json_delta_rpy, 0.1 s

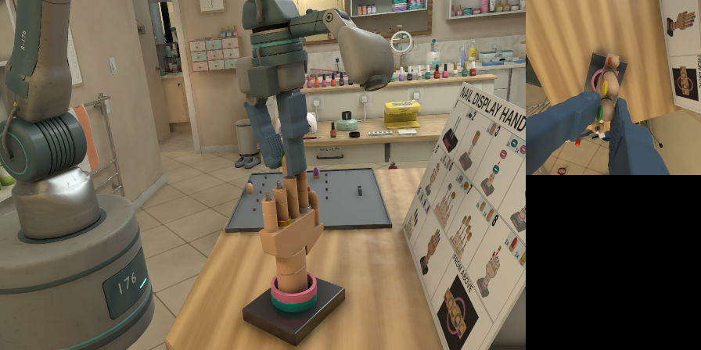R 563 -122 1112, 7 -3 -100, 90 -44 7, 17. Camera 688 -659 1291, -29 90 -33, 96 27 -10

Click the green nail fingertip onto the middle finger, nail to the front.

{"arm": {"position": {"x": -0.5, "y": -0.1, "z": -2.0}, "grip": 0.00}}
